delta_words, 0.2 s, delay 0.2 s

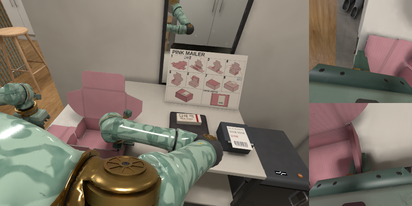R -101 574 436, 5 91 41, 99 0 -12, 9. L -471 577 482, 3 100 0, 99 -3 -12, 0. Base. Camera 597, 3 63 78, 100 -5 0

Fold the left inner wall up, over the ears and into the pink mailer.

R left 1 down 1 tipaway 0 close 9 L right 9 up 25 near 3 tipnear 2 tipright 15 B500500500
